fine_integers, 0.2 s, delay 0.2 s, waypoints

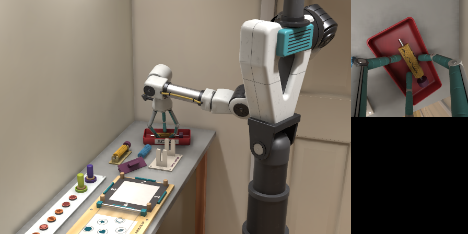R 668 -216 27, 16 -23 -96, -26 -95 19, 44, tips 0 -28 199, 25 15 199, -24 13 199. Base. Camera -744 1155 898, 65 -66 -37, -71 -70 1
66833,-21614,2701,28907,-3603,2784,4386,0,-2837,19936,2487,1474,19941,-2436,1321,19889,0,0,0

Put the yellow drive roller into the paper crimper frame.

66609,-18998,7262,29215,-1609,3572,5052,0,-3140,19937,2786,1574,19941,-2773,1551,19990,2,10,2
